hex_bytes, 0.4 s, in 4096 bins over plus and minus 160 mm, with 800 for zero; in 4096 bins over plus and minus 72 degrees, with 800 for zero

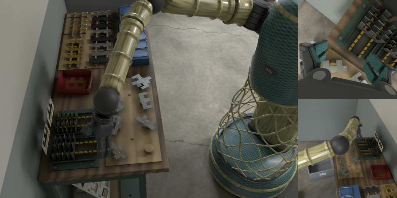R -204 968 643, -24 96 -11, -44 -1 90, 106. Camera 1038, -1 74 67, 100 1 0

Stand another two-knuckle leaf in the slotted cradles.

61869681F7EF4BB6AA0CB
